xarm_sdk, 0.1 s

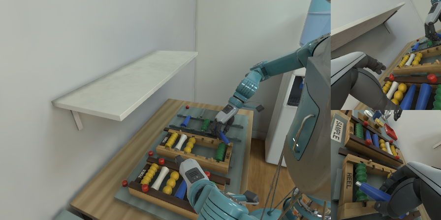R 388 -47 110, 10 1 -100, 63 78 7, 19, tips 15 29 124, 22 62 126, 4 64 125. L 420 283 170, 20 -39 -90, -70 59 -41, 96, tips 15 12 123, 21 -106 124, 4 -106 125. Base. Camera 315 623 618, 39 -77 -50, -91 -42 -6
right.set_servo_cartesian([387.9, -46.6, 109.8, 176.0, 3.8, 140.8])
right.set_gripper_position(171)
right.move_thumb(15.0, 29.0, 124.0)
right.move_index(21.7, 62.2, 125.6)
right.move_middle(3.8, 64.3, 125.1)
left.set_servo_cartesian([420.0, 282.6, 170.2, -155.5, -9.1, -134.3])
left.set_gripper_position(850)
left.move_thumb(15.2, 12.0, 123.1)
left.move_index(21.2, -105.6, 124.2)
left.move_middle(4.1, -106.2, 125.3)
base.move(0.0, 0.0, 0.0)

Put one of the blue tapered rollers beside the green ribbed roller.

right.set_servo_cartesian([397.7, -28.6, 110.7, 177.9, -2.7, 125.3])
right.set_gripper_position(42)
right.move_thumb(16.8, 43.2, 119.5)
right.move_index(21.0, 52.3, 121.6)
right.move_middle(4.0, 59.9, 123.7)
left.set_servo_cartesian([420.1, 282.7, 170.1, -155.5, -9.2, -134.3])
base.move(-0.1, 0.0, 0.0)
